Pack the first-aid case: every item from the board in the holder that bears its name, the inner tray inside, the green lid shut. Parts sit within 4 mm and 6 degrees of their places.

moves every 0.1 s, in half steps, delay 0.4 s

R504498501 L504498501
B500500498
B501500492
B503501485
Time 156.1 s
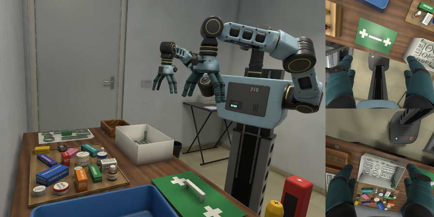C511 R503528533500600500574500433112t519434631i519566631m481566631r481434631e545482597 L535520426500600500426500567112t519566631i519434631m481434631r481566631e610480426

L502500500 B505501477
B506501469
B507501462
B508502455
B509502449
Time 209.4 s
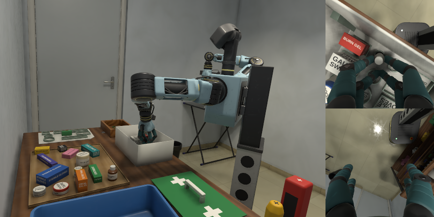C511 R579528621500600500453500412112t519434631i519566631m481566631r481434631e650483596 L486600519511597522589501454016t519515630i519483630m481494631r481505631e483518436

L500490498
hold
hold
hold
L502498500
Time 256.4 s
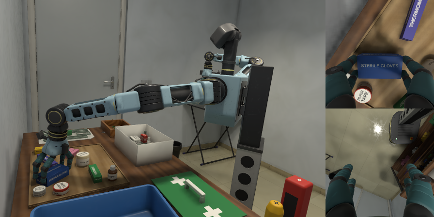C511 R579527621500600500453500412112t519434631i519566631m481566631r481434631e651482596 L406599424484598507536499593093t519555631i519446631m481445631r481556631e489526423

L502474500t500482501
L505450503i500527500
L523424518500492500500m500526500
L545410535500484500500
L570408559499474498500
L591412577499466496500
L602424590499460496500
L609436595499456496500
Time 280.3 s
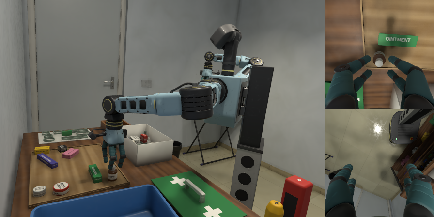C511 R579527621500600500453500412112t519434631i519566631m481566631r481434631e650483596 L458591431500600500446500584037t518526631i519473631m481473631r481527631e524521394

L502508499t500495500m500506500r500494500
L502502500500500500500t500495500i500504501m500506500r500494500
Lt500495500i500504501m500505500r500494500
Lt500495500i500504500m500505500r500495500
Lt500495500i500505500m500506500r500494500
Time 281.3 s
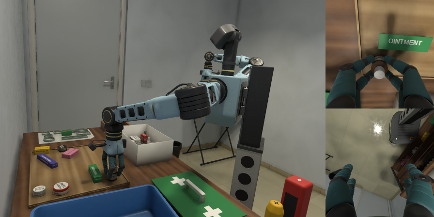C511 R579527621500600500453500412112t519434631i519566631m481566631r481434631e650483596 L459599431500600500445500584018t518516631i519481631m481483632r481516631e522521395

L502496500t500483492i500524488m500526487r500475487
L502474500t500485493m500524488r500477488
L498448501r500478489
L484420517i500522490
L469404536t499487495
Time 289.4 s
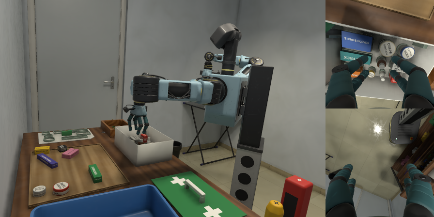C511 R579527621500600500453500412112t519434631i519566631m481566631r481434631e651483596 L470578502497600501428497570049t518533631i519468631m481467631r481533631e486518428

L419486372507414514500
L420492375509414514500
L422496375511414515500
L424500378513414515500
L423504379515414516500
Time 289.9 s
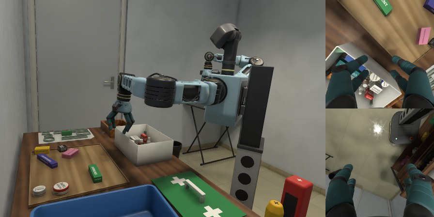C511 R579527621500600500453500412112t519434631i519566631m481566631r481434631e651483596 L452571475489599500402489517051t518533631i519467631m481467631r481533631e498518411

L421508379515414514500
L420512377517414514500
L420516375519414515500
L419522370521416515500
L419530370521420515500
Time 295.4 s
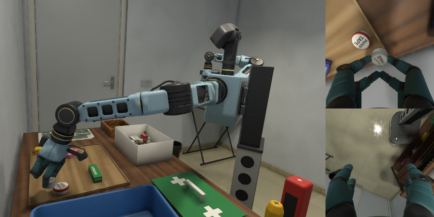C511 R579527620500600500453500412112t519434631i519566631m481566631r481434631e650483597 L415588393462593499503500400029t518522630i519477631m481494626r481506625e511521401

B518490492
B530484487
B540479483
B548474479
B552472477
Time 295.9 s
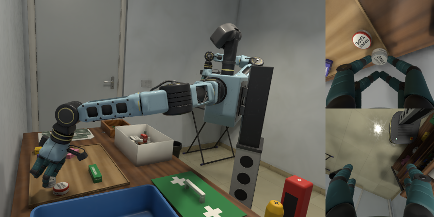C511 R579527621500600501452500412112t519434631i519566631m481566631r481434631e650483597 L414588395462593499502500400029t518522630i519477631m481494626r481506625e510521402

B552472478
B548473479
B542477481
B534482485
B523488491
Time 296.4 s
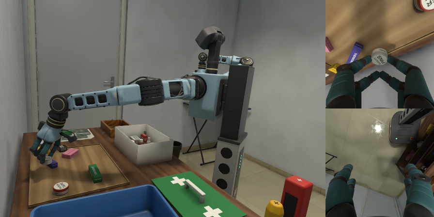C511 R572527647500600500446500416112t519434631i519566631m481566631r481434631e643483614 L391588433463593502495500400029t518522630i519477631m481494626r481506625e489521429

B510494496
B507497497
B516495494
B529491489
B540486484
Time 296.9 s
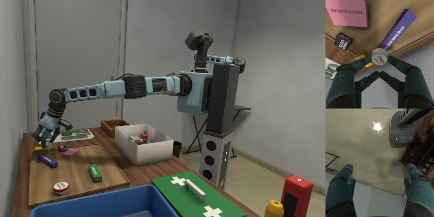C511 R568528666500600500442500419112t519434631i519566631m481566631r481434631e637483631 L376588462463593503490499401029t518522630i519477631m481494626r481506625e472520455

B549482481
B554481479
B555481479
B552481480
B547483482
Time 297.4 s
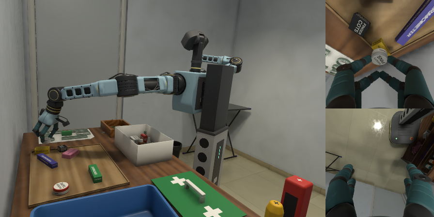C511 R565527677500600500438500421112t519434631i519566631m481566631r481434631e632483639 L365588481463593505485500401029t518522630i519477631m481494626r481506625e462521469

B539486485
B529490489
B516494493
hold
hold
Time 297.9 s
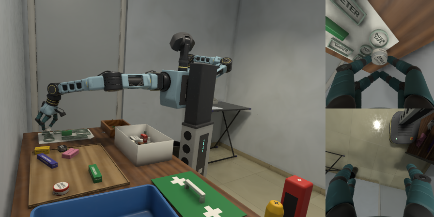C511 R558528702500600500433500426112t519434631i519566631m481566631r481434631e623483659 L344588522464593508478500402029t518522630i519477631m481494626r481506625e440521502

hold
hold
hold
hold
hold
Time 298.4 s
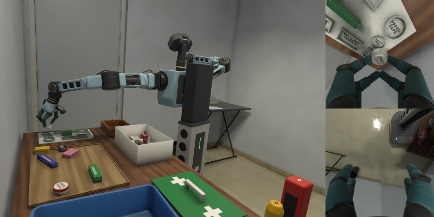C511 R558527706500600500431500427112t519434631i519566631m481566631r481434631e621483664 L340587530463593509477500403029t518522630i519477631m481494626r481506625e434520512

hold
hold
hold
hold
L501514504500500498500
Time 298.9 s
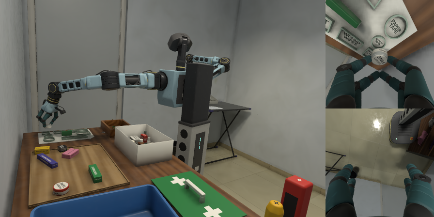C511 R557527707500600500431500427112t519434631i519566631m481566631r481434631e620483665 L340588530464593508477500403029t518522630i519477631m481494626r481506625e434521512

L501530506
L498540508503502497500
L499542506
L501534504
L502526500
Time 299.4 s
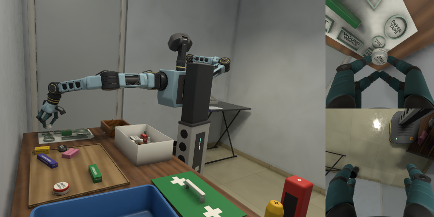C511 R557527707500600500431500427112t519434631i519566631m481566631r481434631e620483665 L340589531464593509477500403029t518522630i519477631m481494626r481506625e433521513

L502514500
hold
hold
hold
L504498499
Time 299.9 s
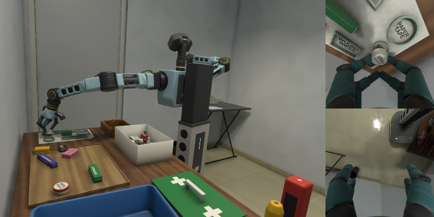C511 R557527707500600500431500427112t519434631i519566631m481566631r481434631e620483665 L339597532466593510476502403029t518522630i519477631m481494626r481506625e431522516

L505500497
L505504495499500498500
L505506497
L504508499
L502508500
L502510500
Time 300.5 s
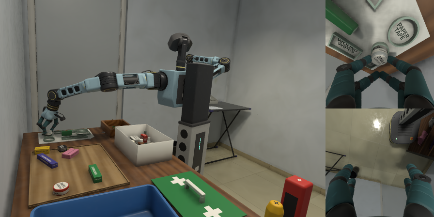C511 R557527707500600500431500427112t519434631i519566631m481566631r481434631e620483665 L340598532466593510476501403029t518522630i519477631m481494626r481506625e431522516

L502510500
L502512499
L502508499
L502506499
hold
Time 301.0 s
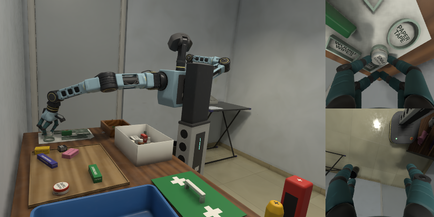C511 R557527707500600500431500427112t519434631i519566631m481566631r481434631e620483665 L340600531467594509476501403029t518522630i519477631m481494626r481506625e430523517

hold
L502500500
hold
hold
hold
hold
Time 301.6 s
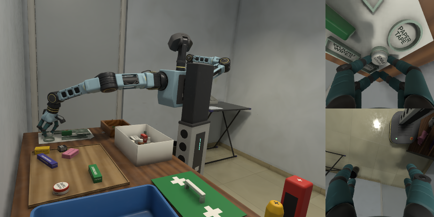C511 R557527707500600500431500427112t519434631i519566631m481566631r481434631e620483665 L340601531467594509476501403029t518522630i519477631m481494626r481506625e430523518

hold
L502500499t500491498i500516495m500504499r500496499
Lt500498500i500503500m500501500r500499500
Lt500502500i500498500m500498500r500502500
Lt500504500i500496500m500496500r500504500
Lt500506500i500495499m500490501r500510501
Lt500507500i500495499m500485503r500515503
Lt500506500i500497500m500485504r500515504
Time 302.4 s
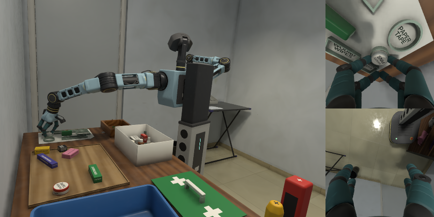C511 R557527707500600500431500427112t519434631i519566631m481566631r481434631e620483665 L340601531467594509476501403031t518522631i519475631m481493626r481507626e430523517

Lt500501501i500501501m500488504r500512504
L502490500t500498500
L502474500i500502500m500495501r500505501
L508458492500496500500t501500500i500500499m500496501r500504501
L525450473500488498500i500499499m500497500
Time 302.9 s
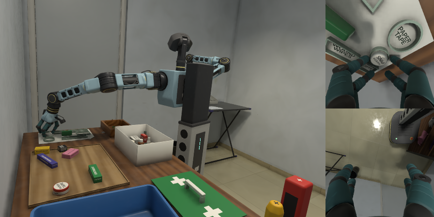C511 R557527707500600500431500427112t519434631i519566631m481566631r481434631e620483665 L340602531467594509476501403044t518530631i519470631m481479629r481521629e430523517

L547452449501476494500t500501500i500499500
L569460424504460493500r500501500
L584470404505446489500
L592480394503436488500
L597488391501430486500e571484449
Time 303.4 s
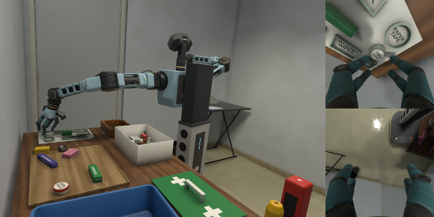C511 R557527707500600500431500427112t519434631i519566631m481566631r481434631e620483665 L342595529467594508480501402042t519529631i519471631m481472631r481528631e432522514

L597494393501428488500e574484456
L594498397500430492500e568484462
L586504403499436494500e560484471
L577508415499446496500e553486477
L566512429499458496500e545488484
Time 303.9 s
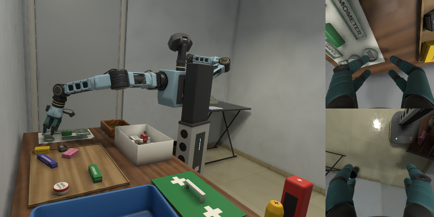C511 R557527707500600500431500427112t519434631i519566631m481566631r481434631e620483665 L360590508473596497523503403042t518529631i519471631m481471631r481529631e447517501

L552514442499470498500e531490489
L539516458499480498500e522496493
L525514471498486500500
L513508487
hold
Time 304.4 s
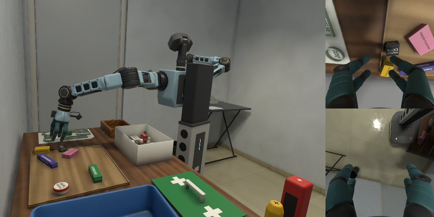C511 R557527707500600500431500427112t519434631i519566631m481566631r481434631e620483665 L378592488480597486561502420042t518529631i519471631m481471631r481529631e460514495

L502500499
hold
hold
hold
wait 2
L500500502
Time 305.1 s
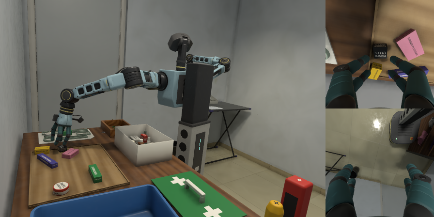C511 R557527707500600500431500427112t519434631i519566631m481566631r481434631e620483665 L382594483481597484567501426042t518529631i519471631m481471631r481529631e464514494

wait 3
L502508499500496498500
L503516497499492498500
L502526499
L502530500
L502528500
L502520500t500495500i500506500m500506500r500494500
L502512500t500496500i500504500m500503500r500497500
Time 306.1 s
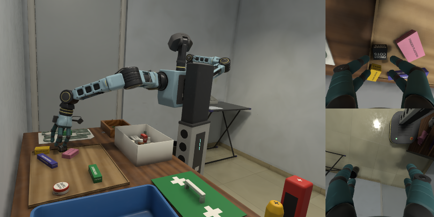C511 R557527707500600500431500427112t519434631i519566631m481566631r481434631e620483665 L382596483483597483569500427042t518529631i519471631m481471631r481529631e463514494

Lt500495499i500508498m500508498r500492498
Lt500496500i500504500m500504500r500496500
Lt500496500i500504500m500504500r500495500
Lt500501501i500498501m500503501r500497501
Lm500503500r500496500
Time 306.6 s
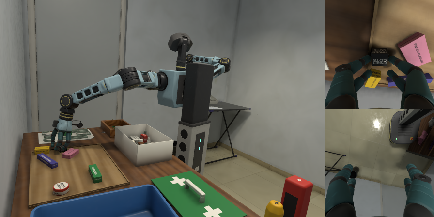C511 R557527707500600500431500427112t519434631i519566631m481566631r481434631e620483665 L382601483483597483569499428035t518526631i519474631m481474631r481526631e460515495

Lt500499500i500501500m500502500r500499500
Lt500492498i500512497m500509497r500491497
Lt500486495i500521493m500517493r500483493
L500494502t500483494i500526490m500522491r500478490
L499478504m500516493
L494460509500506498500t500484495i500526490r500490496
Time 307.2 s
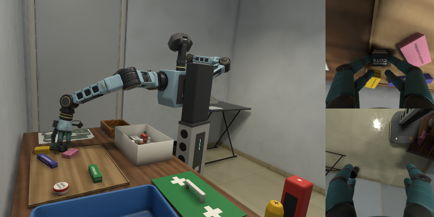C511 R557527707500600500431500427112t519434631i519566631m481566631r481434631e620483665 L382601483483597483569499428033t518525631i519475631m481480631r481519631e460515495

L473454535500524498500
L450458564499542496500e473510510
L433470587499562496500
L426478596497574493500
L426484596497582495500
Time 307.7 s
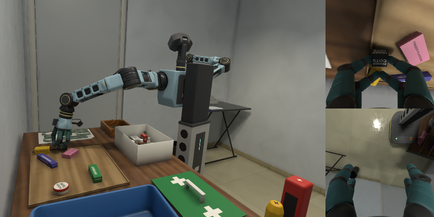C511 R557527706500600500431500427112t519434631i519566631m481566631r481434631e620483665 L381598483483597483569499427028t518521630i519478631m481494626r481506626e461514494

L429488594497584497500
L432492589496584501500
L434494587495584503500
L435496585495584503500
L435496585495584505500
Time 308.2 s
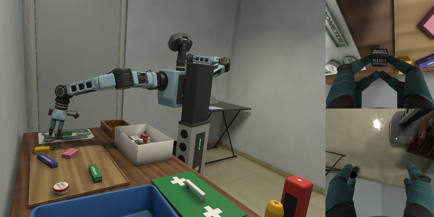C511 R557527707500600500431500427112t519434631i519566631m481566631r481434631e620483665 L368592501481598490530496405027t518521630i519477631m481494626r481505626e451516499

L434498587494582507500
L434502587494580509500
L435504585493574511500
L438506580493566511500
L446510572494554509500
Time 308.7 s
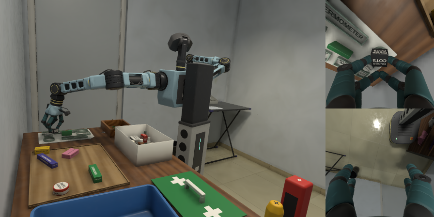C511 R557527707500600500431500427112t519434631i519566631m481566631r481434631e620483665 L353591520478598501467493406027t518521630i519477631m481494626r481505626e439519508

L453512561496544509500
L464512547496532507500
L476512533497520505500
L488508518499510504500
hold
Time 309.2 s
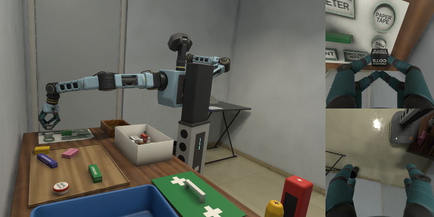C511 R557527707500600500431500427112t519434631i519566631m481566631r481434631e620483665 L339592538475596509424487436027t518521630i519477631m481494626r481505626e427523522

hold
hold
hold
hold
hold
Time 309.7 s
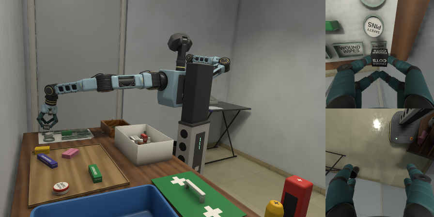C511 R557527707500600500431500427112t519434631i519566631m481566631r481434631e620483664 L333595546474596512415483449027t518521630i519477631m481494626r481505626e422526530

L500496498
hold
L502496499
hold
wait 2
L502500500498500500500
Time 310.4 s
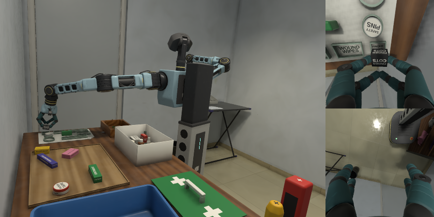C511 R557527707500600500431500427112t519434631i519566631m481566631r481434631e620483665 L333594545473596512416483449027t518521630i519477631m481494626r481505626e422526530

L502504499497500497500
L500508498495500497500
L500510498495498495500
L500510500
L502510500
L502510500498500500500
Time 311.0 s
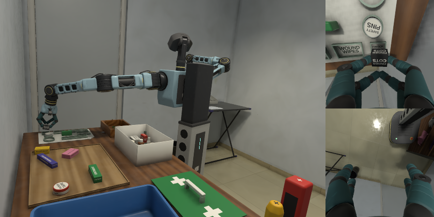C511 R557527707500600500431500427112t519434631i519566631m481566631r481434631e620483665 L333595545474596511416483449027t518521630i519477631m481494626r481505626e422526531

L502510499
L502510499
L502508499
L502508500
L502508500
